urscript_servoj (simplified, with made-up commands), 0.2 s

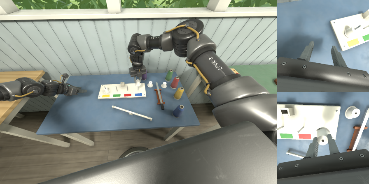R joints 100 9 -117 70 -69 17 -32, 617 -139 132, 0 0 -100, 6 -100 0, 27. L joints 92 46 -121 87 -19 2 -88, 665 287 93, 48 -43 -76, -66 -75 0, 50. Torso joints 709. Base. Head -14 52. Camera 123 -18 638, 60 -15 -79, -25 -97 0
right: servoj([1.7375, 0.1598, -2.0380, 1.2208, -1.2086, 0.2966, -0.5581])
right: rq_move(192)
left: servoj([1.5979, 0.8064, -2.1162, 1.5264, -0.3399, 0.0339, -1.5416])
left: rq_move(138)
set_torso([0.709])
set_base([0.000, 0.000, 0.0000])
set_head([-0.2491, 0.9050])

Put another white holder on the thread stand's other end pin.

right: servoj([1.7170, 0.1643, -2.0417, 1.2227, -1.1955, 0.2788, -0.5577])
right: rq_move(217)
set_base([0.000, 0.000, -0.0005])
